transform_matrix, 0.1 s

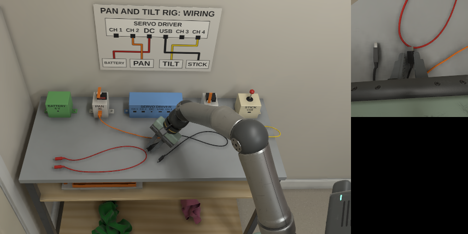R 614 -79 25, 36 40 -84, 92 3 40, 16. Camera 88 599 1154, 36 -57 -74, -80 -60 7
matrix: -0.186 0.916 0.357 0.614 0.915 0.029 0.403 -0.079 0.359 0.401 -0.843 0.025; gripper: 0.016

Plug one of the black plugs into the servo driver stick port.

matrix: -0.180 0.920 0.348 0.619 0.915 0.028 0.402 -0.079 0.360 0.391 -0.847 0.020; gripper: 0.015
